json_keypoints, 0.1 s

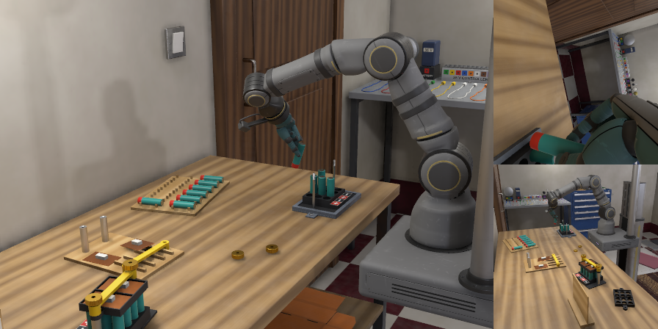R 442 -79 129, -44 -12 -89, 26 -97 0, 6, tips 13 26 105, 13 52 106, 5 38 53. Base. Camera -227 1263 573, 50 -81 -30, -86 -52 -3
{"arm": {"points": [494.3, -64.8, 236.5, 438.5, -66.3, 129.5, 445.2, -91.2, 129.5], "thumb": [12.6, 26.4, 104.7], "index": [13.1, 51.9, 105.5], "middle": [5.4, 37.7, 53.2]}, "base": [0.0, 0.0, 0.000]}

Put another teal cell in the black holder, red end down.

{"arm": {"points": [465.5, -89.1, 227.4, 388.5, -99.4, 135.4, 393.7, -118.7, 135.4], "thumb": [13.7, 38.4, 101.2], "index": [14.8, 40.5, 101.8], "middle": [5.4, 37.7, 53.1]}}
